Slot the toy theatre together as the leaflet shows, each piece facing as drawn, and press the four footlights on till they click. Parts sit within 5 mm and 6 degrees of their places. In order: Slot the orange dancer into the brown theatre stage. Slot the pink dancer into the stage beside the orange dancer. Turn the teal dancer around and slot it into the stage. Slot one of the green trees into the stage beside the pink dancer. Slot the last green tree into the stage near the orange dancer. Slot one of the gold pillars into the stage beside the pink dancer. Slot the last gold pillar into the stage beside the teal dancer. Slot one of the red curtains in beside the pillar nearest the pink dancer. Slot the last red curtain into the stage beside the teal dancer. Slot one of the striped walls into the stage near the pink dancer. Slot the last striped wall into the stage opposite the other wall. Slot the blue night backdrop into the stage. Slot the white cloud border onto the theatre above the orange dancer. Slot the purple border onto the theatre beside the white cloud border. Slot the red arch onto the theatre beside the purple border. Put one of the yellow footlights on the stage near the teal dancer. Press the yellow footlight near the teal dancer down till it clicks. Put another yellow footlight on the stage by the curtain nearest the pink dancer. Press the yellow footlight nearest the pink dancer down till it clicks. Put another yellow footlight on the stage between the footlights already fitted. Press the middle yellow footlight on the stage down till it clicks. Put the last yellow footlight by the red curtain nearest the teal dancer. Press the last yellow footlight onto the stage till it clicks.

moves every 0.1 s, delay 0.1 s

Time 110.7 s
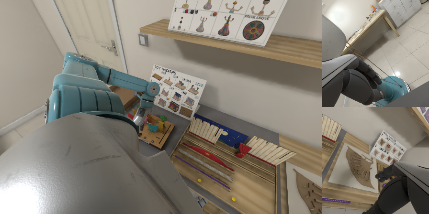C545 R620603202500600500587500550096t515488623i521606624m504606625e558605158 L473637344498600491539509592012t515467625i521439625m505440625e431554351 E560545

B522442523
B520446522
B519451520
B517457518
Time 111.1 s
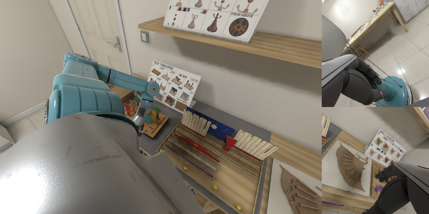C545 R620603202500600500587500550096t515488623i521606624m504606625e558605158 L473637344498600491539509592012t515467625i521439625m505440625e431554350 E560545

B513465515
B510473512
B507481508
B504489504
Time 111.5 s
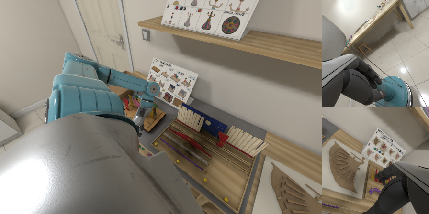C545 R620603202500600500587500550096t515488623i521606624m504606625e560605158 L473637344498600491539509592012t515467625i521439625m505440625e432554349 E560545

hold
hold
hold
hold
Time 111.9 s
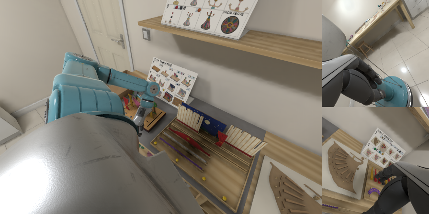C545 R620603202500600500587500550096t515488623i521606624m504606625e561605156 L473637344498600491539509592012t515467625i521439625m505440625e433554347 E560545

hold
hold
hold
L506500500500496500500
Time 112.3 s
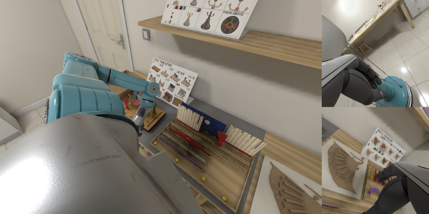C545 R620603202500600500587500550096t515488623i521606624m504606625e561605157 L473637344498600491539509592012t515467625i521439625m505440625e433554348 E560545

L513500500500491500500
L519501500499486500500
L523501501499483500500
L525501501499481500500
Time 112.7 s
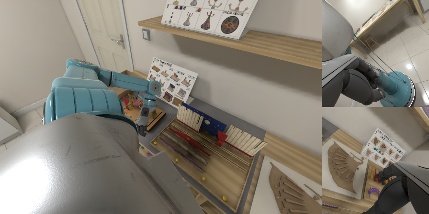C545 R620603202500600500587500550096t515488623i521606624m504606625e561605157 L480637344499600490524510597012t515467625i521439625m505440625e433558347 E560545

L525501500499481499500
L525501500499481499500
L525500501499481500500
L525501501500481500500
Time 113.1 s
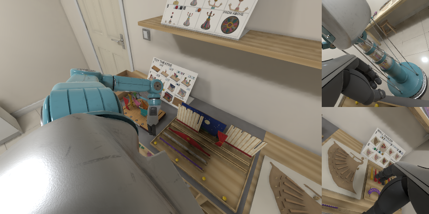C545 R620603202500600500587500550096t515488623i521606624m504606625e561605157 L491637344503599489496511599012t515467625i521439625m505440625e435565345 E560545

L525501501500482499500
L525501500499482499500
L525500500499481499500
L525500500499481500500
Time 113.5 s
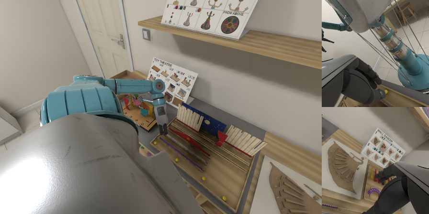C545 R620603202500600500587500550096t515488623i521606624m504606625e561605157 L502637344506599489469512594012t515467625i521439625m505440625e436570344 E560545

L525501500499481500500
L526501500500481499500
L525501501500482499500
L525500501499482499500
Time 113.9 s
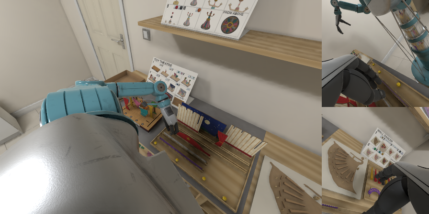C545 R620603202500600500587500550096t515488623i521606624m504606625e561605157 L513638344509599490443513581012t515467625i521439625m505440625e437573342 E560545

L525501500499481499500
L525501500499481499500
L525500500500481499500e503504499
L525500500500481499500e504503500
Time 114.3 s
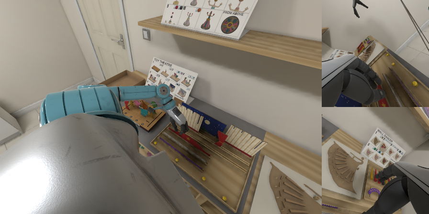C545 R620603202500600500587500550096t515488623i521606624m504606625e561605157 L524638344512599492423514562012t515467625i521439625m505440625e438577341 E560545

L525501500500482499500
L525501500500482499500
L525501500500481499500
L525500500500481499500
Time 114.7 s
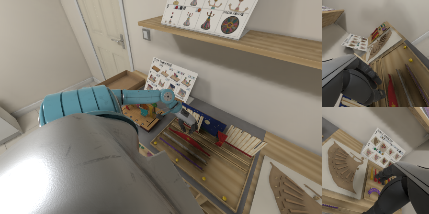C545 R620603202500600500587500550096t515488623i521606624m504606625e561605157 L535639345514599495409515539012t515467625i521439625m505440625e440579340 E560545

L525500500500481499500
L526500499500481499500
L525501499500481499500
L525500500500481498500
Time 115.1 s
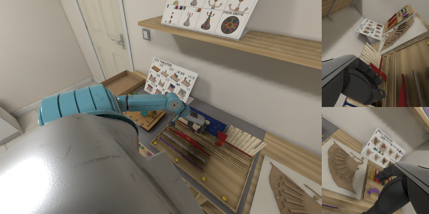C545 R620603202500600500587500550096t515488623i521606624m504606625e561605157 L546639344516599499402516511012t515467625i521439625m505440625e445585338 E560545

L525500500500481498500
L526500500501481499500
L526501500501481499500
L525501500501481499500
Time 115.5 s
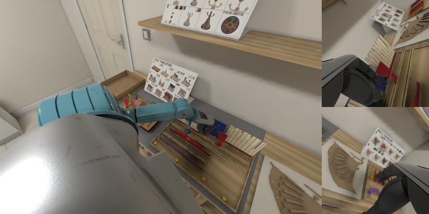C545 R620603202500600500587500550096t515488623i521606624m504606625e561605157 L558639345518598504403518484012t515467625i521439625m505440625e453597330 E560545

L525501500500481500500
L525501500500481500500
L526501500501481499500
L526501500501481499500
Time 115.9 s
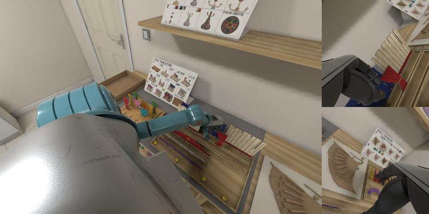C545 R620603202500600500587500550096t515488623i521606624m504606625e561605157 L569639345517598509412519457012t515467625i521439625m505440625e467606318 E560545

L525501500501482499500
L525501500501482500500e536504480
L524501500501483500500e533499488
L520501499501486499500e525496497
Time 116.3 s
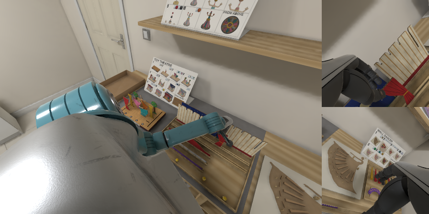C545 R620603202500600500587500550096t515488623i521606624m504606625e561605157 L580639345515598514427520435012t515467625i521439625m505440625e482610308 E560545

L514500500500489499500e517495502
L507500500500494500500e509496503
hold
hold
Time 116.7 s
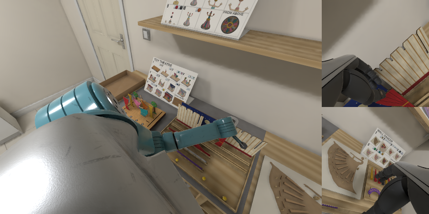C545 R620603202500600500587500550096t515488623i521606624m504606625e561605157 L585639345513598516437521425012t515467625i521439625m505440625e491608308 E560545

hold
L499510500e497500504
L498519500500499500500e495499507
L498521500e496500504
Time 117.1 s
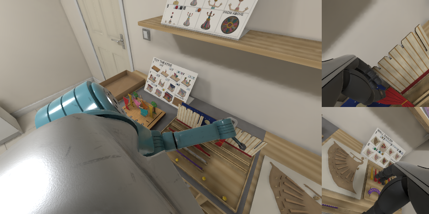C545 R620603202500600500587500550096t515488623i521606624m504606625e561605157 L584642345513598516437521425012t515467625i521439625m505440625e490608308 E560545

L499518500t500495500i500503500m500503500
L500511500498500501500t500493500i500505500m500505500
L501503500497500502500i500505500
L501500501496500503500t500494500i500505500m500505500
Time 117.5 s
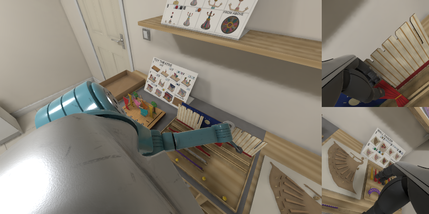C545 R620603202500600500587500550096t515488623i521606624m504606625e561605157 L584648345512598514437519425005t515462625i521442626m505443625e490608309 E560545

L501500500496500504500t500495500i500505500m500505500
L500500500496500504500t500497499i500502500m500501500
L500499501496500503500t501490496i500505498m500502498
L500495501t502483493i499508496m500504497
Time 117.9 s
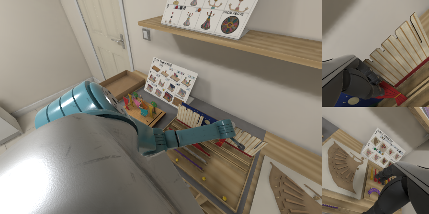C545 R620603202500600500587500550096t515488623i521606624m504606625e561605157 L584648345507599508436511424001t515461625i521445626m505445626e492607310 E560545

L500488501t502479491i499511494m500506496
L500484500t502481492i499512495
L501483500m500507497
L500484500t502482493
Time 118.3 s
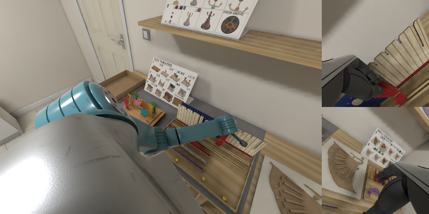C545 R620603202500600500587500550096t515488623i521606624m504606625e561605157 L584643345506600507436510424000t515458624i521445625m504445625e493606311 E560545

L500486500
L500492500
L500497500
hold
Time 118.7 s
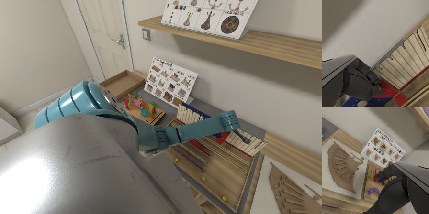C545 R620603202500600500587500550096t515488623i521606624m504606625e561605157 L584638345506600507436510424000t515459624i521445625m504445625e494606312 E560545

hold
L490499505
L478497510
L466496515
L458496518
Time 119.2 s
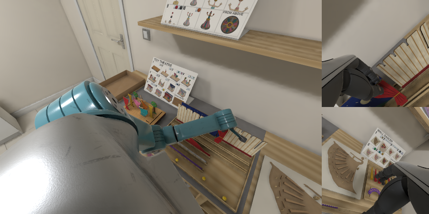C545 R620603202500600500587500550096t515488623i521606624m504606625e561605157 L580638347506600507436510424000t515459624i521445625m504445625e490606313 E560545

L455495520500499500500e458499514
L454495520
L453496520
L453498520
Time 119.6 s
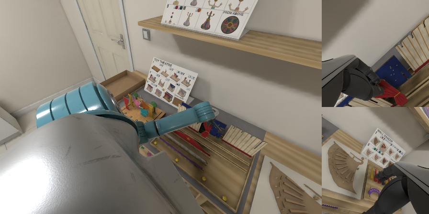C545 R620603202500600500587500550096t515488623i521606624m504606625e561605157 L561636355507599508437510423000t515459624i521445625m504445625e472606319 E560545

L454499521
L454500521500499501500
L454500520
L453500520
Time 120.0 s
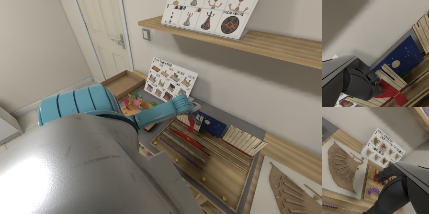C545 R620603202500600500587500550096t515488623i521606624m504606625e561605157 L540635364506600508437510423000t515459624i521445625m504445625e453602322 E560545

L453500520500499500500
L454500521
L454500521
L453500521
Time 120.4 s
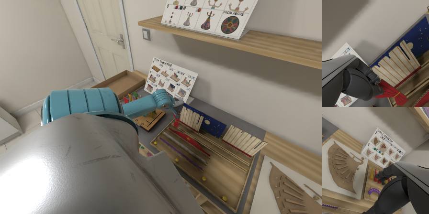C545 R620603202500600500587500550096t515488623i521606624m504606625e561605157 L520635373507600508438510422000t515459624i521445625m504445625e435594322 E560545

L453500520
L453500520500499500500
L453500521
L454500521
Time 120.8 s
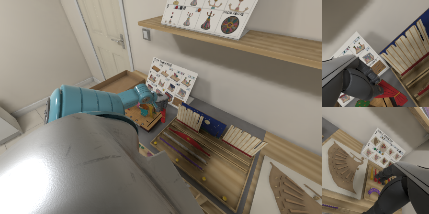C545 R620603202500600500587500550096t515488623i521606624m504606625e561605157 L500635382507600507438510422000t515459624i521445625m504445625e421585319 E560545

L455500520
L459501518500499501500
L472507512
L486513505
